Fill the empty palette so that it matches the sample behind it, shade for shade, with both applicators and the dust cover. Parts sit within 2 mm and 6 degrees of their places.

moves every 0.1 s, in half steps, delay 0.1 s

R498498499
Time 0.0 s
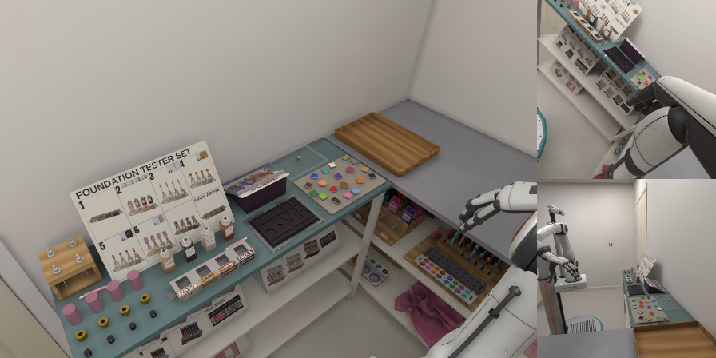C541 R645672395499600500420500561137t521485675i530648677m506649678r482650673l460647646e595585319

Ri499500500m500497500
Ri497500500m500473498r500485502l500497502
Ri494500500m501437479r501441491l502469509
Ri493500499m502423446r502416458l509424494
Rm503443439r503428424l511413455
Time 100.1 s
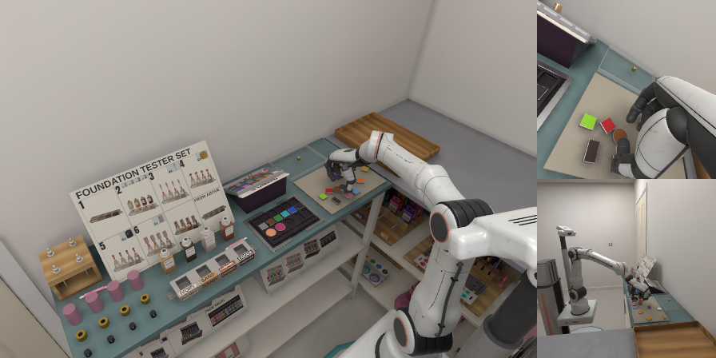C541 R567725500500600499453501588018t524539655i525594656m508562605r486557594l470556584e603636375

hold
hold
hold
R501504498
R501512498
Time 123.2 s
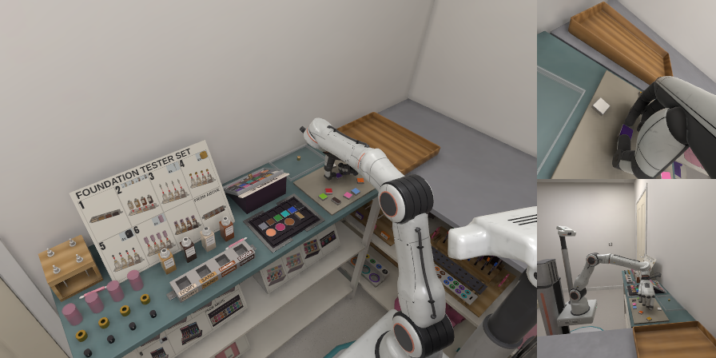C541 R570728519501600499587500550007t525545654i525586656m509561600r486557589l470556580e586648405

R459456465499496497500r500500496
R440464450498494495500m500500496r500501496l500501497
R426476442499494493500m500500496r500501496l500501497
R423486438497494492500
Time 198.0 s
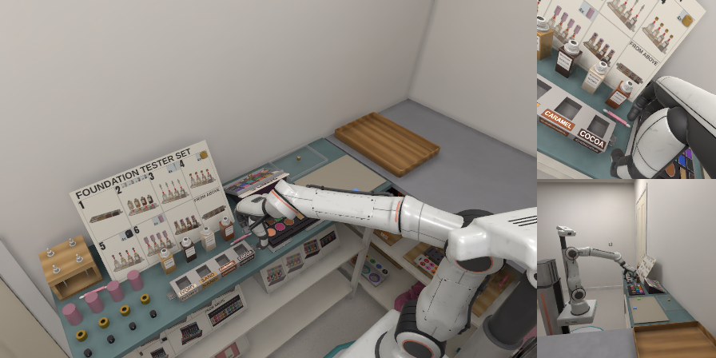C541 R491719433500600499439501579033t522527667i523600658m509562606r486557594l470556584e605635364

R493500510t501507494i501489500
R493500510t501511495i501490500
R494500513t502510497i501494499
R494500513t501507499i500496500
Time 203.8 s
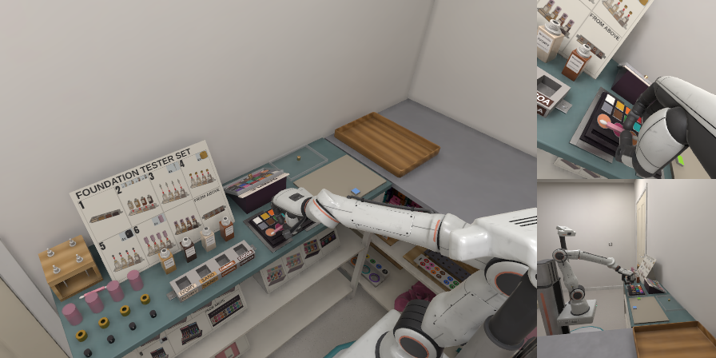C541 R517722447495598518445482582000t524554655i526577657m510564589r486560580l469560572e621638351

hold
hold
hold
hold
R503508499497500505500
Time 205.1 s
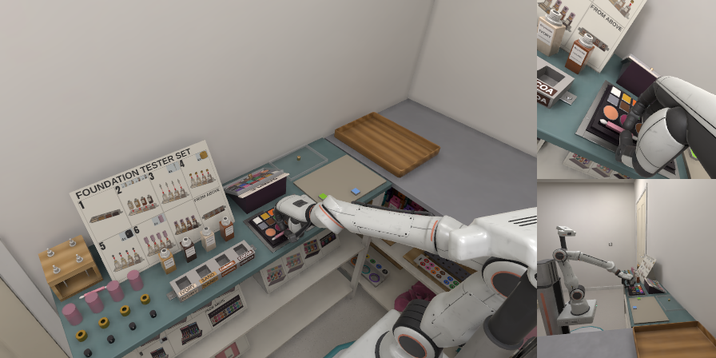C541 R517729447489599514445483582000t524554655i526577657m510564589r486561579l469560572e620638350

R504502495
R504502495
R502502496
R501502498
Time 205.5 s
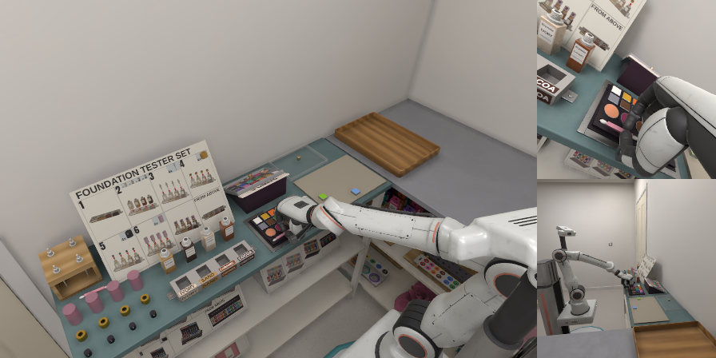C541 R518729446489598514446483582000t524554655i526577657m510564589r486561579l469560572e621638349

R503504499
R502504501
hold
hold
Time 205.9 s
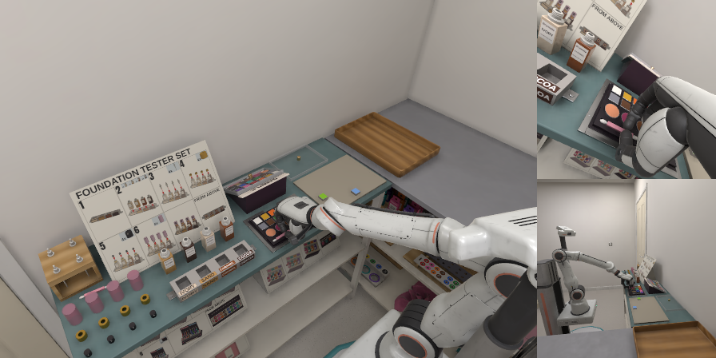C541 R518730446489598514445483582000t524554654i526577657m510564589r486561579l469560572e621638350

R500500500t501505498i501495497
Rt500501500i500499500
Rt500499500i500501500
Rt500498500i500502500
Rt500497500i500503500
Rt500496500i499503500
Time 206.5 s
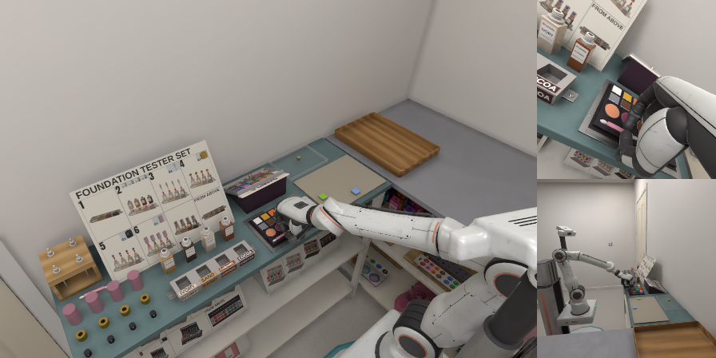C541 R518730446489599514445483582000t524554654i526578657m510564589r486561579l469560572e621638350

R502500501t500495500i499504500
Rt500495500i499504500
Ri499504500
Rt500500501
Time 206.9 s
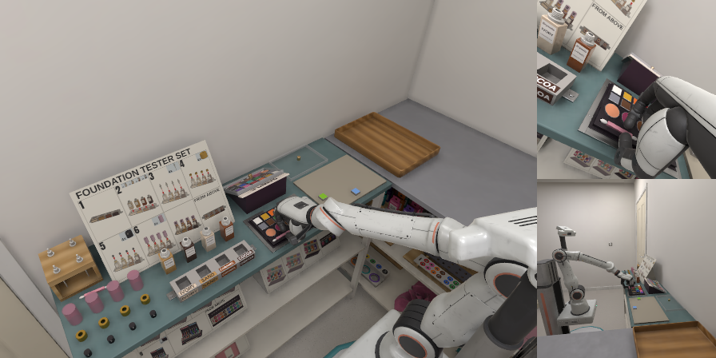C541 R518730446489599514445483582004t524548654i526583656m510564589r486561579l469560572e621638350

R500496500t500501500
R500480500t500502500
R502462501m500499503r500499502l500499502
R502446501m500499508r501496505l500497504
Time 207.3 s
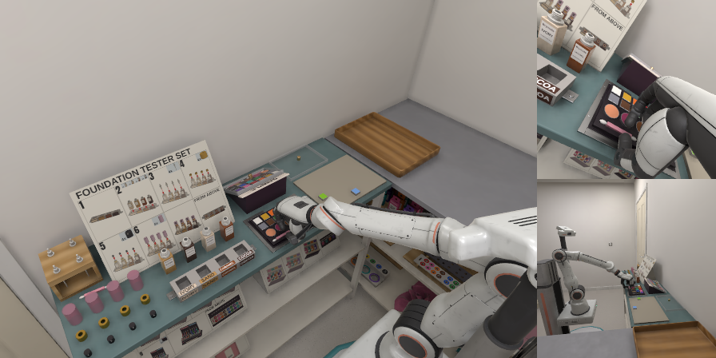C541 R518727446489598514445483582004t524549654i525585657m510564589r486561579l469560572e622638349

R500442500m500499508r501495507l500497508
R500450500m499500509r500498508l501499504
R500468500i500499500m499502505r499500506l501500502
R500484500m499501505r499500503l501500502
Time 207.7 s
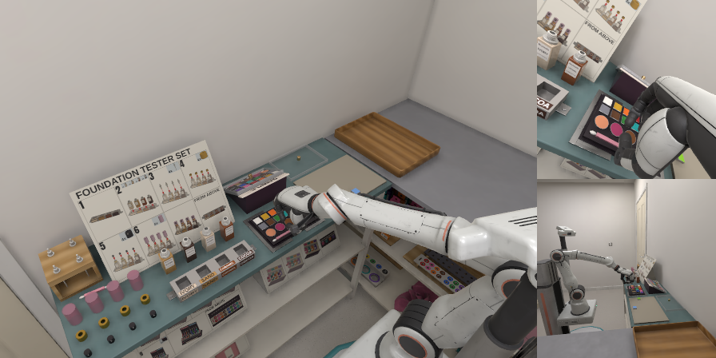C541 R518716446489598514445483582003t524549654i525585657m509562599r487557588l469557579e624639347

Ri500499500m500500503r500500503l500500504
R502498501m500500503r500500503l500500502
Rm500500502r500500503l500500502
Rm500500502r500500502l501500502
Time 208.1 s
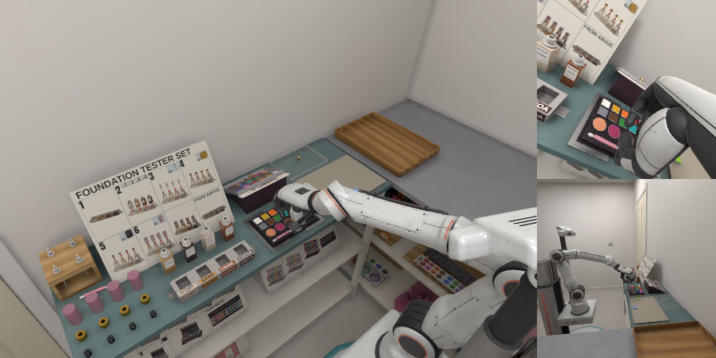C541 R518715446490599514445483582003t524549654i525585657m509563603r486557592l469557582e624639347

R500492500t500496501i499504500m500499502
R498470499500498500500t500490501i499509500r500500501l501499501
R492446498t499485500i498514499m500499502l500499501
R481426497498496499500t498483506i497516506m500500501
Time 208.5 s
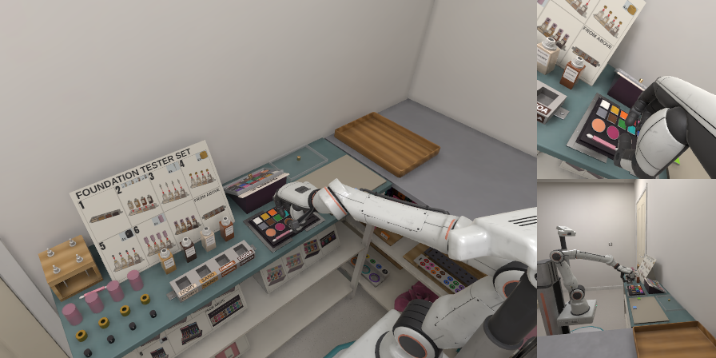C541 R518713446489598514445483582009t524546655i525588657m509562605r486557594l470557584e624639347

R463420493495492496500t496484514i497517516
R439430488494488495500t498485520i498513519
R421452484492484494500t503482515i500516513
R410474483490480493500t502482508i501512505
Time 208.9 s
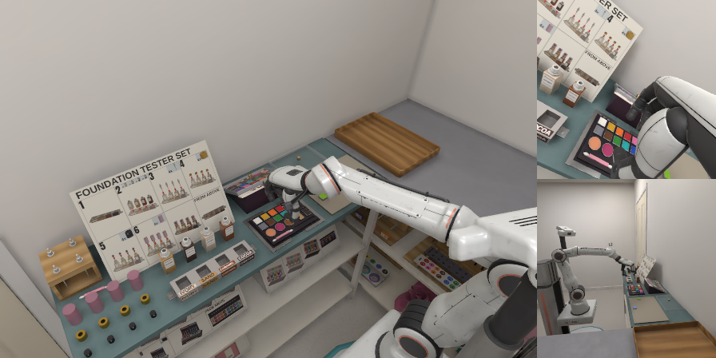C541 R510696444491599511440486579041t521524669i521610672m509562606r486557594l469556584e621637351

R402488481490480493500t500486502i500516502
R403498479490480493500t499491500
R411500481490482493500t499495500
R431500486494484495500i500501500
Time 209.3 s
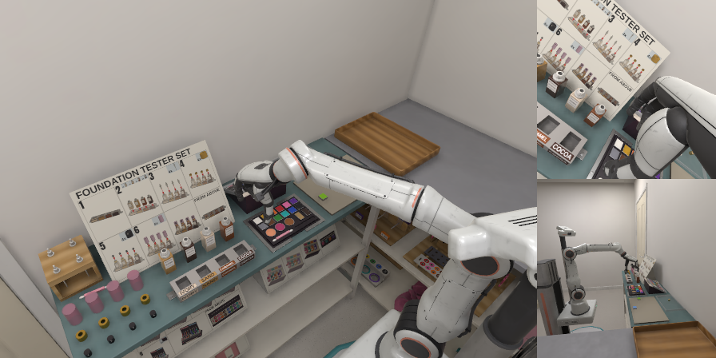C541 R487693439498600502427497569069t522505677i521629678m509562606r486557594l469556584e602635366

R453500491496490498500t499499500
R480500495497496501500
hold
R504498502
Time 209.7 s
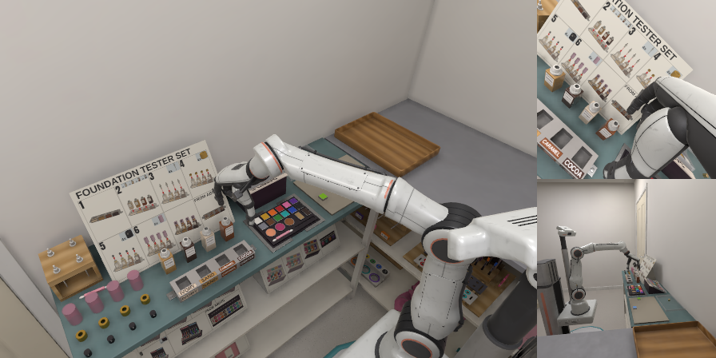C541 R478693436501600499423502564071t521503677i521629678m509562606r486557594l469556584e596636369

hold
hold
hold
B500503500
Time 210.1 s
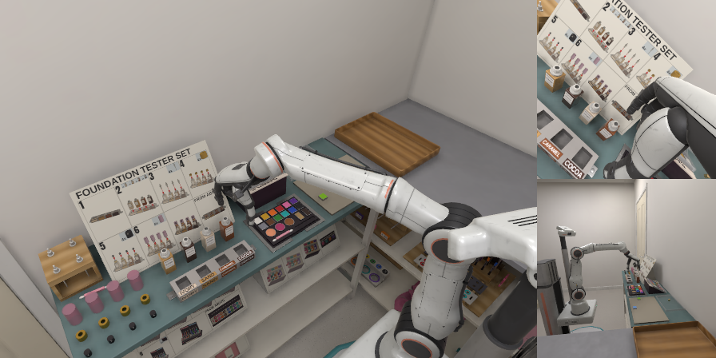C541 R479693437500600499423501564071t521503677i521629678m509562606r486557594l469556584e596636369

B501511500
B502521500
B503531500
B504540500
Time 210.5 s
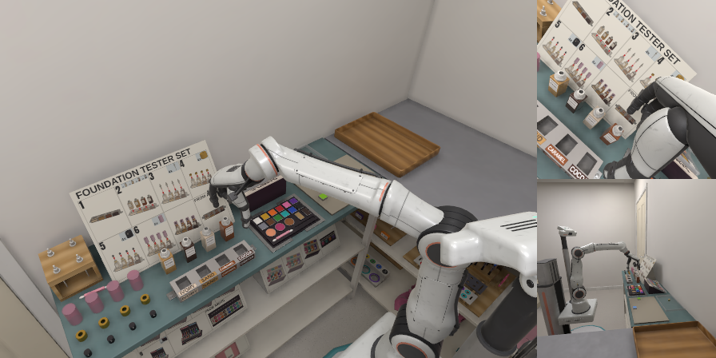C541 R474693433500600499423501564071t521503677i521629678m509562606r486557594l469556584e593635366

B504548500
B504554499
B505560499
B506563500
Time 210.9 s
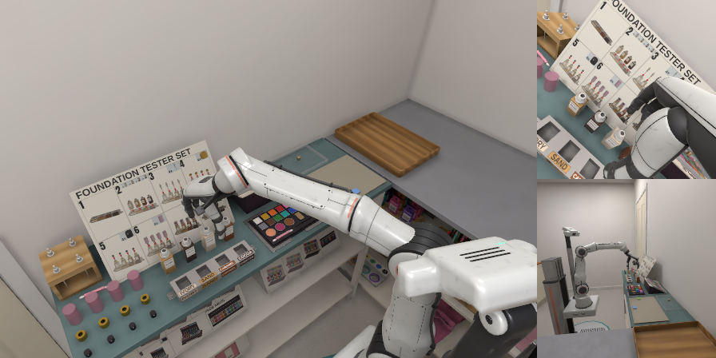C541 R455693421500600499423501564071t521503677i521629678m509562606r486557594l469556584e576636355

B506566500
B506567500
B506567500
B506566499
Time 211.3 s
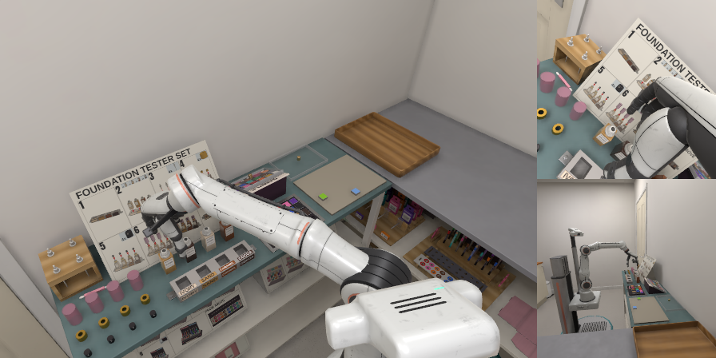C541 R431693405500600499423501564071t521503677i521629678m509562606r486557594l469556584e552636339

B505562499
B504556500
B504550500
B504544500
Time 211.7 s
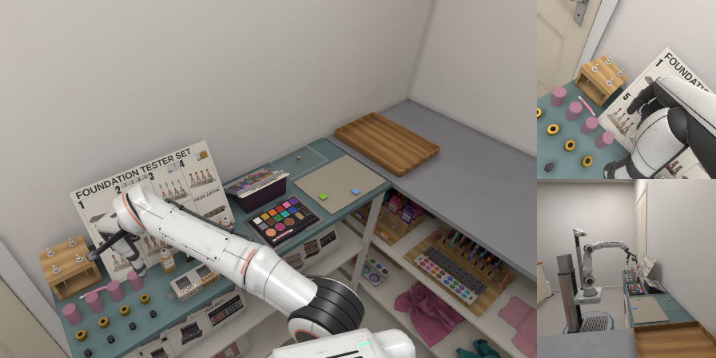C541 R409693391501600499423501564071t521503677i521629678m509562606r486557594l469556584e529636324

B503535500
B502526500
B502516500
hold
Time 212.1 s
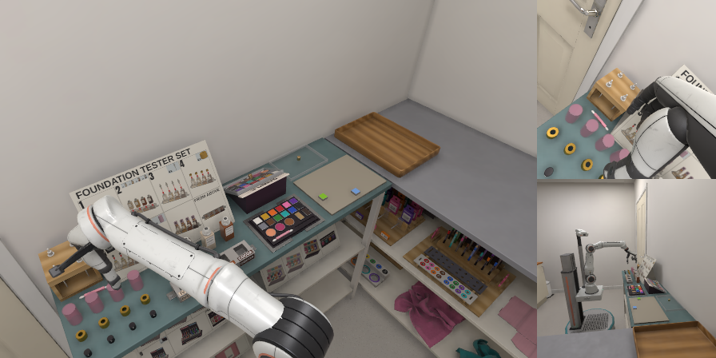C541 R397693383501600499423501564071t521503677i521629678m509562606r486557594l469556584e515636314

hold
hold
hold
hold
